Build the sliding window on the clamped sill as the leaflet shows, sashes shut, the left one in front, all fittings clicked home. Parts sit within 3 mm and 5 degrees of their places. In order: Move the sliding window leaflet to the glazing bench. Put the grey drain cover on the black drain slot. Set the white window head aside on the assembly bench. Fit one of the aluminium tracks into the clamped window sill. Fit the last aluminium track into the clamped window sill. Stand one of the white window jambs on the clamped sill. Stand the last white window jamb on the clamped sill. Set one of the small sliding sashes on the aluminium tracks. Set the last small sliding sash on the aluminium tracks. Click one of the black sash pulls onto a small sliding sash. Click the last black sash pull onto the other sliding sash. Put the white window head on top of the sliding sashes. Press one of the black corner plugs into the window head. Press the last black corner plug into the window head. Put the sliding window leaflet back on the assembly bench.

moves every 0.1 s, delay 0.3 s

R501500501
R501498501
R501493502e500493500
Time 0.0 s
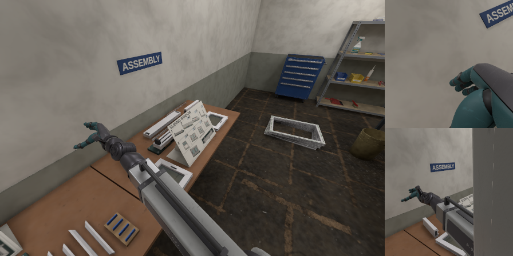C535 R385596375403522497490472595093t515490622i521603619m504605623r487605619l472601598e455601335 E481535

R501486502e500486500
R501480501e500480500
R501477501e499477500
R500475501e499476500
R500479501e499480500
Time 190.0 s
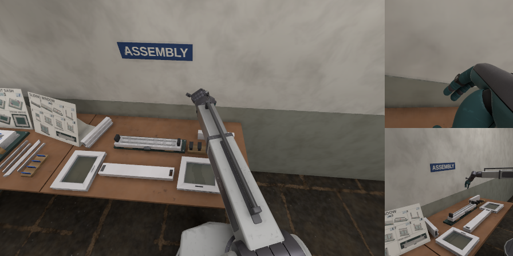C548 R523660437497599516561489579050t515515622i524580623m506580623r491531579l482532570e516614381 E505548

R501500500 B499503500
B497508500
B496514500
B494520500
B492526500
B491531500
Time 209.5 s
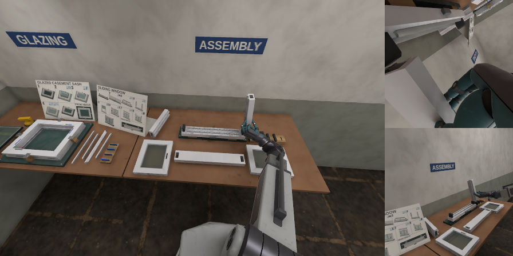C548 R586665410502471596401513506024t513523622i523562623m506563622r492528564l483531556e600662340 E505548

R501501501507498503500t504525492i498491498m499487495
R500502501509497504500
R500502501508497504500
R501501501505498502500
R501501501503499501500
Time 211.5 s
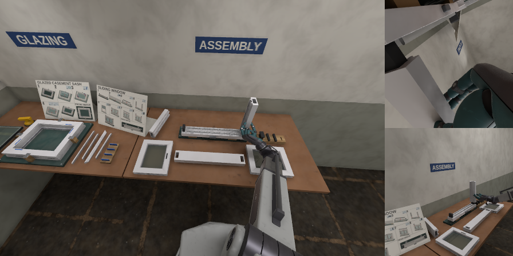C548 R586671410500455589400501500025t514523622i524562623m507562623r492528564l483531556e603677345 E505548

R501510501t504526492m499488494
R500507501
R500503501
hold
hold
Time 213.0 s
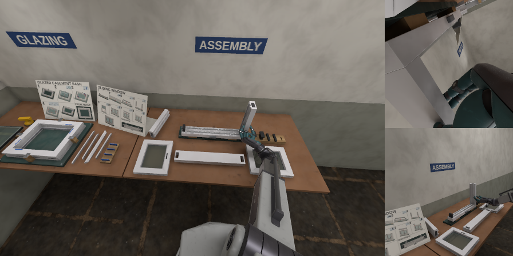C548 R585679410500455589400501500029t514520622i524564623m506565623r492528565l483531556e602685346 E505548

Rt500493500i500510500m500511500r499503506l499500506
Rt500496500r500502505l500500506
Rt500499500m500504500r500502504
Rt500501500r500501503l500500504
Rr500500502l500501502
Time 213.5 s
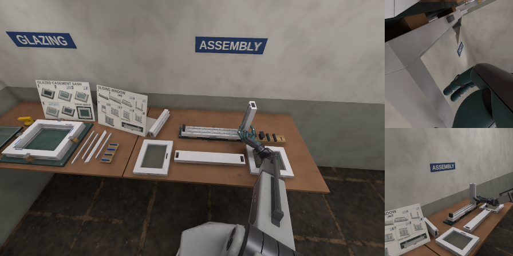C548 R585679410500455589400501500055t515511622i524581623m506580623r491530573l482531564e602685346 E505548

Rt500501500l500501502
Rr500500501l500501502
Rl500501502
hold
R500501499t500501500
R501503493
R501507487
R499509483
R497511482499499500500
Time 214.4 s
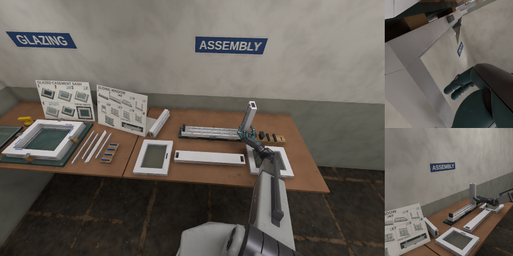C548 R586678410500455589400501500056t515512622i524583623m506583623r491532578l482532570e603684346 E505548

R486507485497495502500
R473502489495492504500
R462497495492489504500
R457493499490487502500
R457492501488487501500
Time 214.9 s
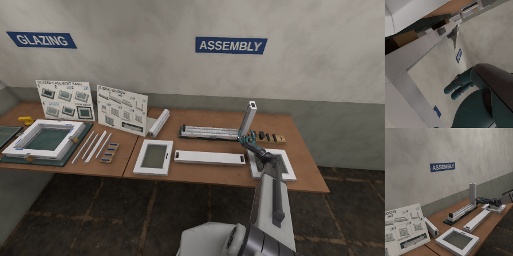C548 R582682402494459591400505496055t515512622i524583623m506583623r491532578l482532570e601684339 E505548

R458493502487487500500
R459494503486488499500
R459495504485489498500
R460496505484490498500
R460497507484491498500
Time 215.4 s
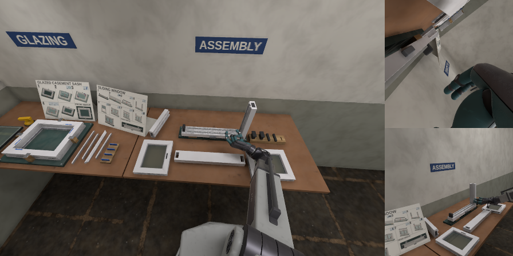C548 R559680401475478594404499474055t515513622i524583623m506583623r491532578l482532570e589675341 E505548

R460498511483493498500
R461499514482495499500
R461501518482497499500
R462501522482498500500
R461501526482500500500
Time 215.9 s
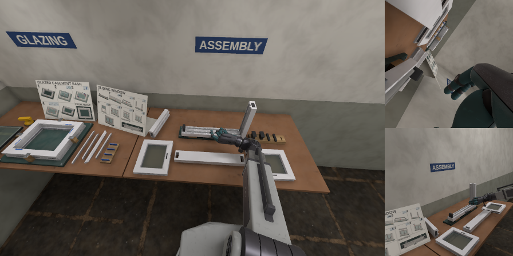C548 R535679404458508591409491459055t515513622i524583623m506583623r491532578l482532570e575664349 E505548

R460503529482502501500
R460503531482503501500
R459502532482504501500
R458502532484506502500
R457503531485506502500
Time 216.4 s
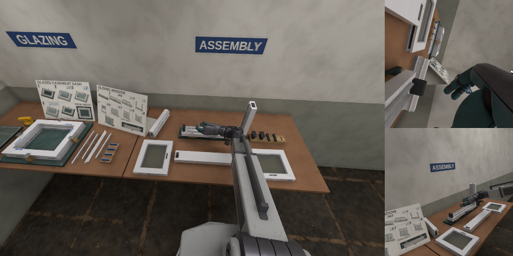C548 R515679416457538582410477463055t515513622i524583623m506583623r491532578l482532570e559655364 E505548

R456502530485506502500
R456502529486507501500
R455503526486507501500
R454502524487507500500
R452502522487508499500
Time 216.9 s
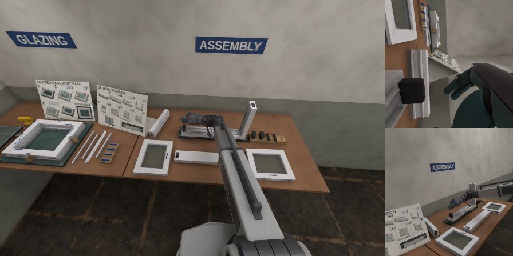C548 R491682433462561570408465481055t515513622i524583623m506583623r491532578l482532570e537651382 E505548

R451503519488508498500
R451503516489508497500
R451503514490508496500
R454503511492508495500
R460504508495508494500
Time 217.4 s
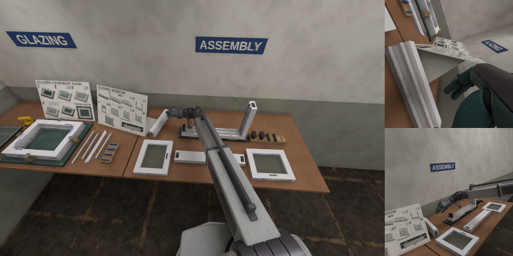C548 R465685445472578556406465503055t515513622i524583623m506583623r491532578l482532570e511648395 E505548

R472507505497506495500
R484510503499503497500
R493507501
R498502500500501500500
hold
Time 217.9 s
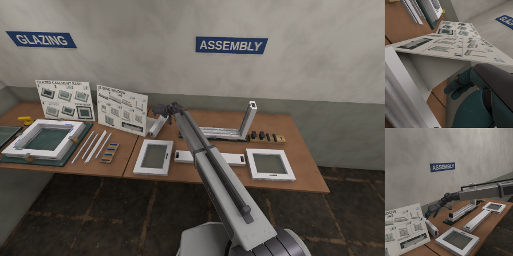C548 R443688450487587547405475520055t515513622i524583623m506583623r491532578l482532570e486645401 E505548

hold
R502499501
hold
R502499501
R502498501
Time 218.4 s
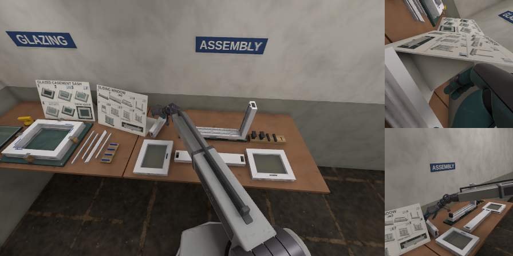C548 R441690450489587547405476522055t515513622i524583623m506583623r491532578l482532570e483646400 E505548

hold
hold
hold
R501506501
R501511502
R501514502
